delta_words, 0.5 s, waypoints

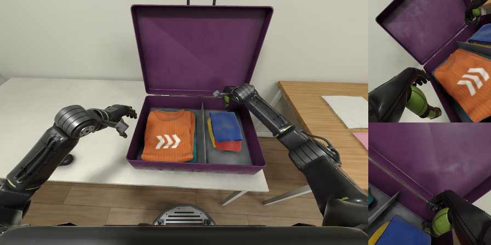R 225 532 562, 2 98 18, 3 -18 98, 34, tips 15 22 125, 21 71 125, 4 71 125, -12 72 122, -27 73 109. L -221 447 334, 4 99 13, -20 13 -97, 75, tips 15 -2 125, 21 -92 125, 4 -92 126, -13 -92 121, -28 -92 108. Base. Head 0 52. Camera 675, 0 79 62, 100 0 0

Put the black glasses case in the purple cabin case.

R right 1 up 4 near 2 tipaway 0 open 1t500500500i500500500m500500500r500500500l500500500 L left 15 down 1 near 2 tipnear 1 open 18t500509500i500491500m500491500r500492500l500492496 B500500500 E499500
